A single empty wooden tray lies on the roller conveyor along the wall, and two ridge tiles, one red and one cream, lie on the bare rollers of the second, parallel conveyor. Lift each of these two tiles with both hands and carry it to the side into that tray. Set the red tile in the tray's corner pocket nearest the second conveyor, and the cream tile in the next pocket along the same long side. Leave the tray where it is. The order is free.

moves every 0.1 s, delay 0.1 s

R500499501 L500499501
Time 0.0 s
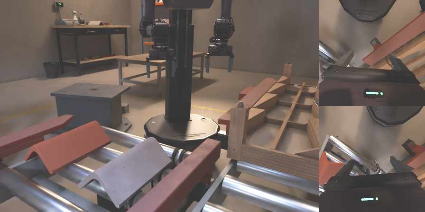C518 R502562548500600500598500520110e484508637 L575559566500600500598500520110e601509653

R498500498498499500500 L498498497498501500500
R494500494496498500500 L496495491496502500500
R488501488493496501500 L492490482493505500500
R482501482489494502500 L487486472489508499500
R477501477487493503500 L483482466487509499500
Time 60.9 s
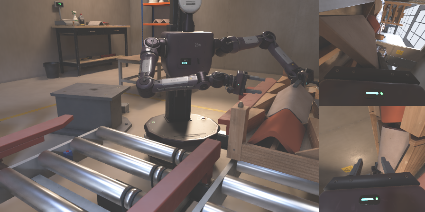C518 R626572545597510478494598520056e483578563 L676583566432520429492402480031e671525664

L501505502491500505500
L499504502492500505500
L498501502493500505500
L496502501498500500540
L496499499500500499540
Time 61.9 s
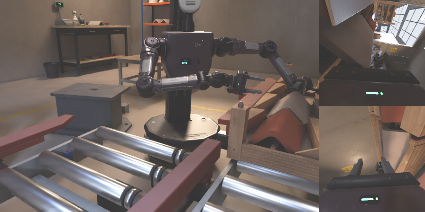C518 R626572545597510478494598520056e483578563 L677589568432509427498401490072e672538659

hold
hold
hold
hold
hold
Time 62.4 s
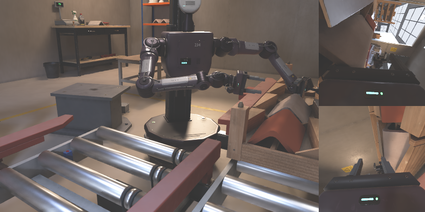C518 R626572545597510478495598520056e483578563 L677588568431509428498400491110e672539658

L499500501
hold
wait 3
L499499501
L500500502
hold
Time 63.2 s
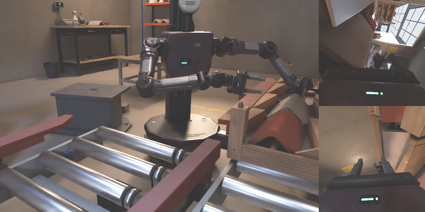C518 R626572545597510478494598520056e483578563 L677589568431509428498401490110e672539658

hold
L499499501
L501500504502500498500
L503501509504500496500
L507499516507500494500
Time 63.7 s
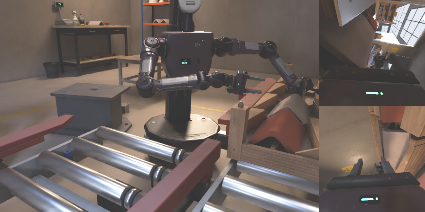C518 R626572545597510478494598520056e483578563 L678590570431512428496401488110e672539659

L511499522509500492500
L514497527511501490500
L515493529512501489500
L511476524509499492500
L505459517505496495500
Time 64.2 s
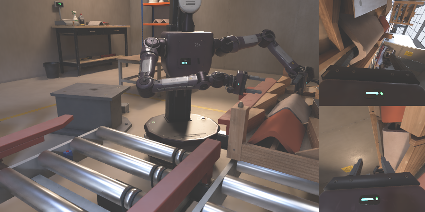C518 R626572545597510478495598520056e483578563 L685588582435536433479407470110e670522666

L501451512502495498500
L499449509501495500500
L499452507500496500500
L499457506499496500500
L499469505499497500500
